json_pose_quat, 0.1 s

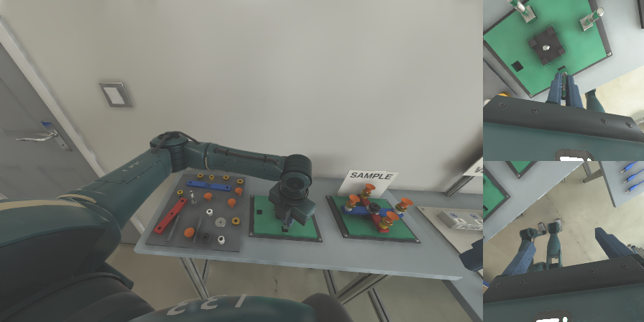R 331 -280 258, 0 0 -100, 0 -100 0, 110. L 417 27 70, 11 -5 -99, -37 -93 1, 9. Base. Camera 108 36 505, 72 33 -61, 42 -91 0
{"right": {"position": [0.331, -0.280, 0.258], "rotation": [0.000, -1.000, 0.001, 0.000], "gripper": 0.110}, "left": {"position": [0.417, 0.027, 0.070], "rotation": [0.015, 0.980, -0.190, 0.061], "gripper": 0.009}, "base": [0.000, 0.000, 0.000]}

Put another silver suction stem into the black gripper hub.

{"right": {"position": [0.331, -0.279, 0.258]}, "left": {"position": [0.417, 0.028, 0.067], "gripper": 0.000}}
